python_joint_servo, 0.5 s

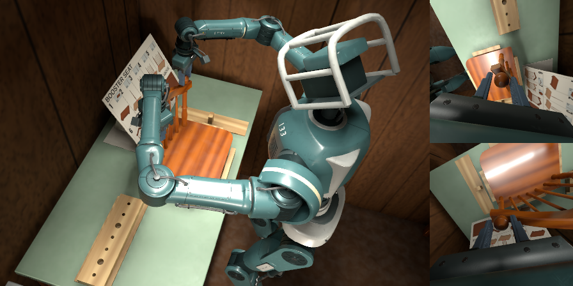R joints 92 30 -81 79 -91 100 -132, 538 -158 325, 1 0 -100, -2 100 0, 38. L joints 95 28 -84 89 -86 98 132, 492 107 324, 0 -1 -100, 95 -32 0, 38. Torso joints 449. Base. Camera 35 763 1302, 22 -57 -79, -89 -44 7
right.servo_j([1.608, 0.526, -1.407, 1.377, -1.581, 1.749, -2.312])
right.gripper.move(0.038)
left.servo_j([1.650, 0.494, -1.468, 1.550, -1.499, 1.707, 2.306])
left.gripper.move(0.038)
torso.move(0.449)
base.move(0.000, 0.000, 0.000)

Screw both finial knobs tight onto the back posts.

right.servo_j([1.606, 0.523, -1.407, 1.374, -1.583, 1.752, -2.950])
right.gripper.move(0.024)
left.servo_j([1.657, 0.493, -1.478, 1.553, -1.499, 1.700, 2.953])
left.gripper.move(0.024)
